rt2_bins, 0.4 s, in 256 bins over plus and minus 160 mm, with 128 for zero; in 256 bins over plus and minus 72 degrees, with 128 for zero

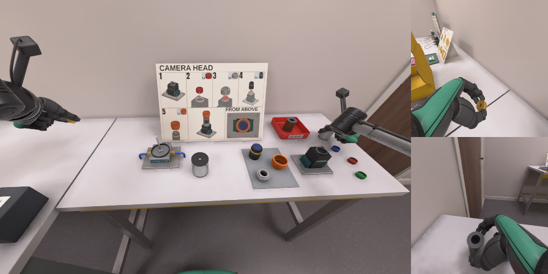R 595 -535 37, 60 -6 -80, -9 -100 0, 50, tips 15 15 124, 24 79 125, 7 81 125, -10 40 65, -21 39 59. L 505 377 187, 57 -15 -81, -26 -97 0, 18, tips 15 -31 124, 24 -63 125, 5 -65 125, -10 -43 56, -22 -42 51. Base. Head -2 34. Camera 153 -2 430, 73 -2 -68, -3 -100 0

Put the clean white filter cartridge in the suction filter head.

0 131 128 124 128 128 128 115 128 126 128 128 130 128 128 129 128 128 128 129 128 128 128 128 128 128 128 128 128 248 128 128 128 128 128 128 128 128 128 128 128 128 128 128 128 128 128 128 128 128
